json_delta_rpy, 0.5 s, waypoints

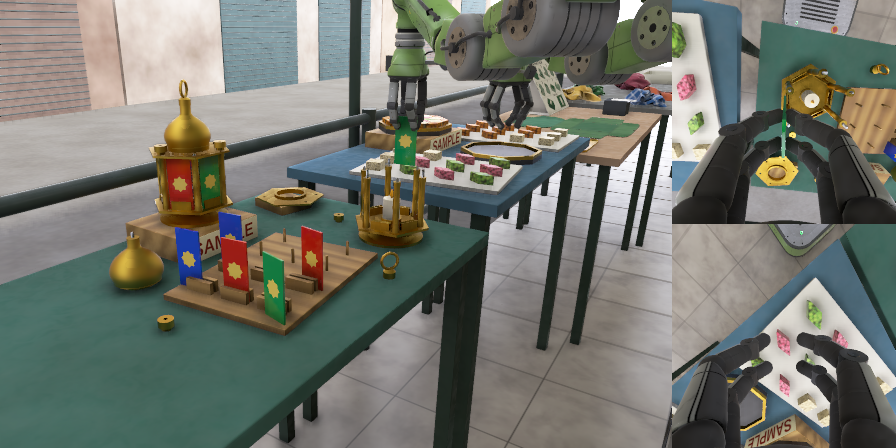R 392 -461 202, 0 0 -100, 61 79 0, 28, tips 19 -22 146, 18 22 146, -18 22 146, -18 -22 146. L 499 -157 231, -1 0 -100, -13 99 0, 0, tips 19 7 146, 18 -7 147, -18 -7 146, -18 7 146. Base. Camera -38 878 422, 54 -77 -34, -82 -57 0

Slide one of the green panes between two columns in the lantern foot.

{"right": {"position": {"x": 0.0, "y": -0.1, "z": -0.1}, "thumb": {"thumb_x": -0.7, "thumb_y": -0.5, "thumb_z": -0.1}, "index": {"index_x": 0.0, "index_y": 0.3, "index_z": 0.0}, "middle": {"middle_x": 0.0, "middle_y": 0.7, "middle_z": 0.0}, "ring": {"ring_x": 0.0, "ring_y": 0.2, "ring_z": 0.0}}, "left": {"position": {"x": -0.7, "y": 7.6, "z": -46.7}, "thumb": {"thumb_x": 0.0, "thumb_y": -21.1, "thumb_z": -12.4}, "index": {"index_x": 0.0, "index_y": 31.0, "index_z": -20.0}, "middle": {"middle_x": 0.0, "middle_y": 28.0, "middle_z": -17.0}, "ring": {"ring_x": 0.0, "ring_y": -29.7, "ring_z": -18.9}}, "base": {"forward": 0.0, "left": 0.1, "turn_left": 0.0}}
